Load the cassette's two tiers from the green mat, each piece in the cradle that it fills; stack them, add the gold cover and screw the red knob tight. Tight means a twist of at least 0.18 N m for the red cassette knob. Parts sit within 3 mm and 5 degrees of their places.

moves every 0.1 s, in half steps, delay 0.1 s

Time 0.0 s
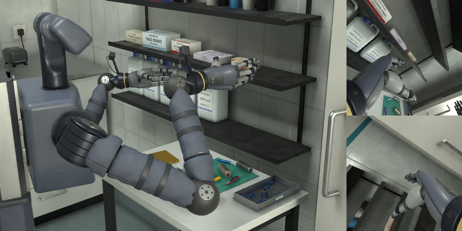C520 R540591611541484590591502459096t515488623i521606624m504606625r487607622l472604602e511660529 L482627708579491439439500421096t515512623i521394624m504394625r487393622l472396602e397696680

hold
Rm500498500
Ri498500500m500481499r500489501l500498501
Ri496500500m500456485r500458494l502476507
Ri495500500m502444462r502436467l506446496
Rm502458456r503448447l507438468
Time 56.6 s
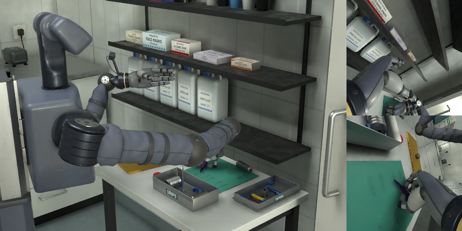C520 R520703664511593536404501528011t518528606i518565608m506543574r490540566l479539560e506647574 L482627708579491439439500421096t515512623i521394624m504394625r487393622l472396602e397695680

hold
Rt500504500i500496500
Rt500505500
hold
Rt500503500i501495500
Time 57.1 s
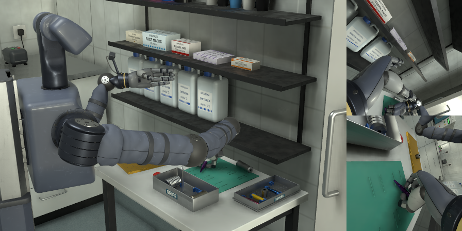C520 R520703664511593536404501528006t518532606i518562608m506543574r490540566l479539560e506647574 L482627708579491439439500421096t515512623i521394624m504394625r487393622l472396602e397695680

hold
Rt500502500i501495500
Rt500498500i500499500
Rt500501499i500498499m500500499r500500499l500500499
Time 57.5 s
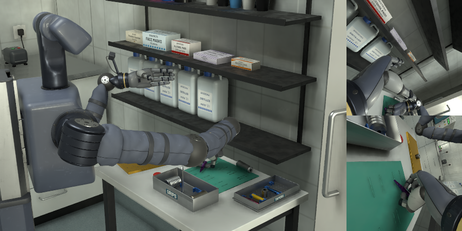C520 R520703664511593536404501528003t518533607i519560608m506543574r490540566l479539560e506647574 L481627708579491439439500421096t515512623i521394624m504394625r487393622l472396602e397695680

Rt500503497i500496497m500500497r500500497l500500497
Rt501505497i501495497
R501498498t500504498i501495498m500500497r500500497l501500497
R501482498500502500500t500502500i500497500m500500497r500500497l501501497
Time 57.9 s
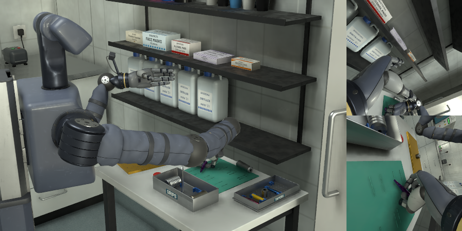C520 R520703664511593535404501528002t518534605i518559607m506543571r490540564l479539557e506647574 L482627708579491439439500421096t515512623i521394624m504394625r487393622l472396602e397696680

R503464497502506501500t500501500i500498500m500500497e518478483
R515454489504518502500m500500497r500500497
R529456477506532502500m500501498r499501498l500501499
R544460466508544501500
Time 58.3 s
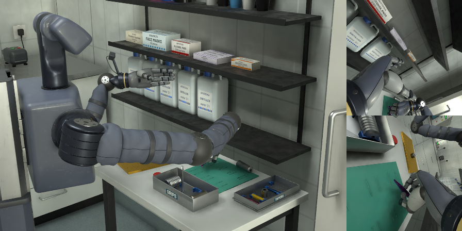C520 R523696662514592535407500537002t518534606i518559608m506543567r491540560l479540554e510644569 L482627709579491439439500421096t515512623i521394624m504394625r487393622l472396602e397695680

R553462461508552501500
R557464456510556502500
R563466452511560500500e523474406
R566470449510564497500
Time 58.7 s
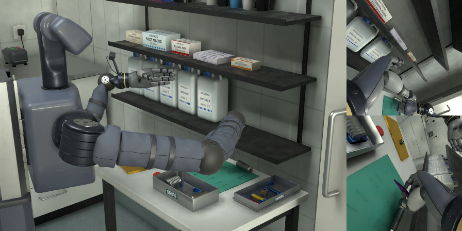C520 R535688653528590533429496570003t518534606i518559608m506544567r490541560l479541554e516642550 L482627708579491439439500421096t515512623i521394624m504394625r487393622l472396602e397695680

R569472448510566496500
R568476450510564496500
R570478451510564496500
R570484451509564495500i501497498r500501499
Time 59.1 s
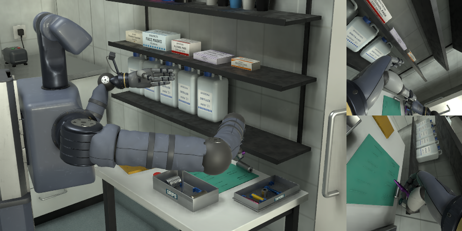C520 R550682642544587522469492595003t518534606i518559608m506544567r490541560l479541554e519634534 L482627708579491439439500421096t515512623i521394624m504394625r487393622l472396602e397695680

R570488451507566492500t500502499i501496498m500500499l500500499
R572492451506566490500t500503499m500500498r500501498
R573496452506566490500t500504498i501495497m500500497r500501498l500501498
R573504454505566489500r500501498
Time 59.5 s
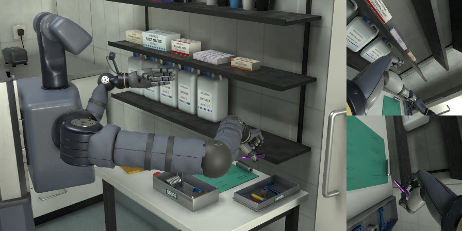C520 R568680629556583500521486597002t518534606i519558607m507544565r490542558l478541553e519635528 L482627708579491439439500421096t515512623i521394624m504394625r487393622l472396602e397695680

R570514455503566488500t500505498i501494497m500501498r500501498
R564526459502560490500l500500499
R555538464499554491500t500505498
R540550475499546493500e494528547
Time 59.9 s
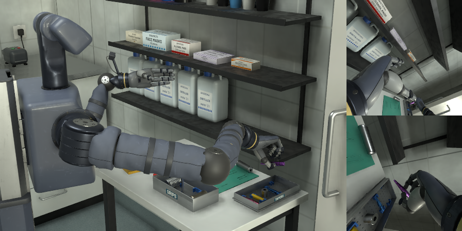C520 R581684619557579477558481579003t518534606i519558607m506545563r490543556l478542551e518642534 L482627708579491439439500421096t515512623i521394624m504394625r487393622l472396602e397695680

R526556485499538493500e491528548
R512554492497524497500
R503542499498512499500
R498524499
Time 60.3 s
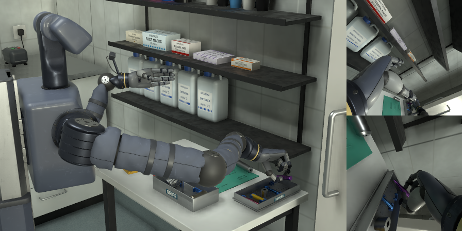C520 R585694617554577466571480567003t518534606i519558607m506545563r490543556l478542551e516646540 L482627709579491439439500421096t515512623i521394624m504394625r487393622l472396602e397695680

Rt500502499i500496498
Rt500502500i500497499m500499502r500500501l501500501
Rr500499502l501499502
R500502500m500499503
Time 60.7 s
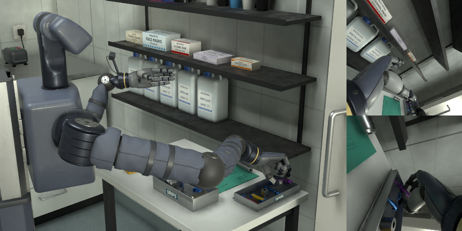C520 R585696617553577465572480566003t518533606i518558608m506545564r490543557l478541552e516648542 L482627708579491439439500421096t515512623i521394624m504394625r487393622l472396602e397695680

R501506498498500499500r500499502
R502508496
R499510497
R498510499
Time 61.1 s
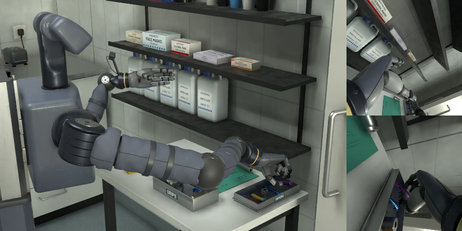C520 R585697616554577465572480567003t518533607i518558608m506544566r490541559l479541553e516648542 L482627708579491439439500421096t515512623i521394624m504394625r487393622l472396602e397695680

R498510504
R498508504
hold
Rt500503498i501496498
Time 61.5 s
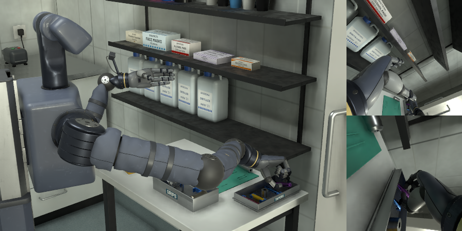C520 R585699617554577465572480567003t518533607i518558608m506544566r490541559l479541553e515649542 L482627708579491439439500421096t515512623i521394624m504394625r487393622l472396602e397695680

Rt500504498r500501499
Rt500505498m500501499l500501499
Rt500505498i501495497m500501498r500501498
Rl500501498 Li499500500m500507500r500502500
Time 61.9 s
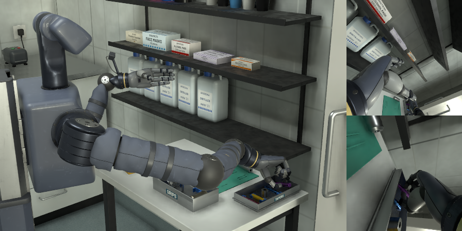C520 R584699617554577465572480567003t518534606i518558608m506545565r490542558l478541552e515649542 L482627708579491439439500421096t515512623i521394624m504394625r487393622l472396602e397695680

Rt500505498i501494497m500500498r499501498 Li497500500m500533494r500520501l501508504
Li495500500m501556473r501552487l503537506
Li495500500m502552457r502563458l507561486
Lm502529460r502543447l506555457
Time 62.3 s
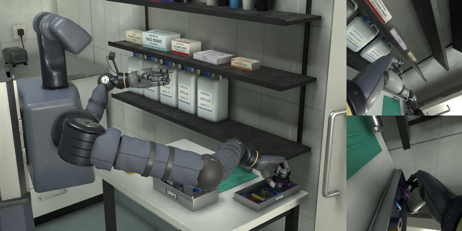C520 R584699617554577465572480567003t518533607i518558608m507545563r490543556l478542551e515649542 L482627708579491439439500421080t515512623i517395624m505440610r488431617l473419609e397695680

Lm501509477r502515460l504527453
Lm501502491r501502486l501504471
Lm500500495r500500498l500499491
Lm500500496r500500497l501500497
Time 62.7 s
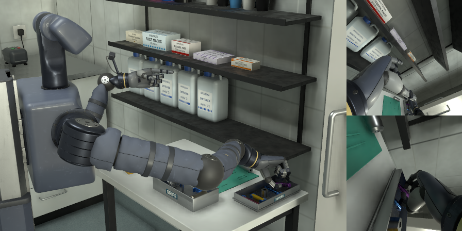C520 R584699617554577465572480567003t518533607i518558608m506545563r489543556l478542551e515649542 L482627708579491439439500421071t515512623i515395624m506457577r490460570l479461562e397695680

Rt500506498
Ri501494496 Lm500500499l500500499
hold
Rt501506497
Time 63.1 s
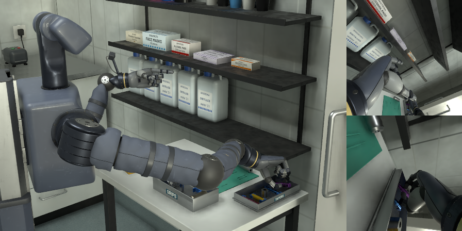C520 R584699617554577465572480567003t518534607i518558608m506545563r489543556l478542551e515649542 L482627708579491439439500421072t515512623i515395624m506457574r490460567l479461560e397695680

hold
L503500499502500501500
L511498494511498500500
L524496484525496502500e493492517
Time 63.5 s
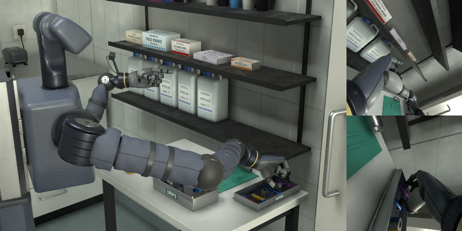C520 R584699617554577465572480567002t518534606i518558607m506545563r489543556l478542551e515649542 L482627708579492439439501421072t515512623i515395624m506457574r490460567l479461560e397695680

L540494471540496501500e484484528
L549496459554496500500e482478534
Rt500506498i501494497 L554500446565494500500e481474537
Rt500505498i501495498 L557506434576496498500e478470543
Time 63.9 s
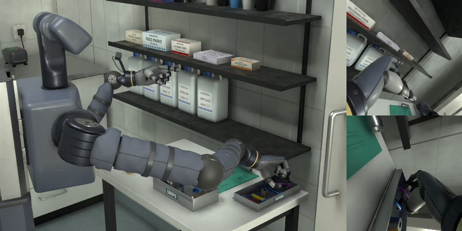C520 R584699617554577465572480567003t518533606i518558607m506545563r489543556l478542551e515649542 L491626701581512442441527424072t515512623i515395624m506457574r490460567l479461560e395692685

L554514425584500495500e476464544
Rt500506498i501494497 L547524420585502491500e474462543
Rt500506497 L537532414584506491500e473460541
L524540413580510489500e476460538
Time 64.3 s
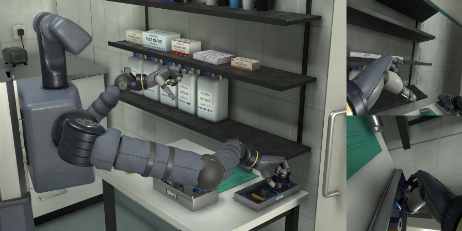C520 R584699617554577465572480567003t518534607i518558608m506545563r489543556l478542551e515649542 L502631685582540459444569454072t515512623i515395624m506457574r490460567l479461560e390685695

L514542417574512489500e476462533
L505542429561512488500e478464528
Rt500506498 L500534442548512489500e482468523
Rt500505498i501495497 L496528457535510493500
